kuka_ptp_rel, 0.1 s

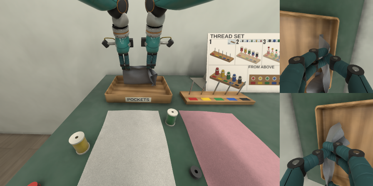R joints 94 19 -76 45 74 -68 -134, 674 -20 125, 39 3 -92, -92 -4 -39, 0, tips 0 -1 142, 12 1 143, -12 7 146. L joints 98 32 -94 58 -93 60 53, 669 98 122, 38 1 -93, 92 4 38, 0, tips 0 4 146, 12 -5 147, -12 -5 147. Torso joints 482. Base. Head 3 32. Camera 197 5 258, 85 5 -53, 5 -100 0

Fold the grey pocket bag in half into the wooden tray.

R: PTP_REL {A1 -0.25, A2 0.50, A3 -0.18, A4 1.66, A5 -0.44, A6 -0.11, A7 1.23}
L: PTP_REL {A1 -0.07, A2 0.60, A3 -0.24, A4 1.38, A5 -0.44, A6 -0.22, A7 0.93}
